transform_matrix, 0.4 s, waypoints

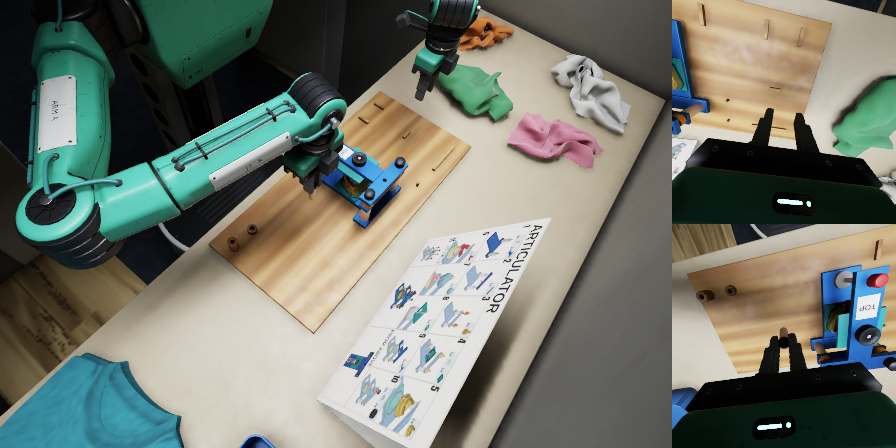R 514 -127 953, 0 -1 -100, 0 100 -1, 14. L 534 252 951, 0 1 -100, -1 100 1, 31. Base. Camera 805 -487 1612, -26 42 -87, 77 63 7
right matrix: -1.000 0.004 -0.004 0.514 0.004 1.000 -0.008 -0.127 0.004 -0.008 -1.000 0.953; gripper: 0.014
left matrix: -1.000 -0.013 -0.001 0.534 -0.013 1.000 0.005 0.252 0.000 0.005 -1.000 0.951; gripper: 0.031
base: 0.000 0.000 0.000

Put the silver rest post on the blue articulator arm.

right matrix: -1.000 0.004 0.002 0.579 0.004 1.000 -0.004 -0.038 -0.002 -0.004 -1.000 0.984; gripper: 0.000
left matrix: -1.000 -0.013 -0.001 0.534 -0.013 1.000 0.005 0.252 0.001 0.005 -1.000 0.951
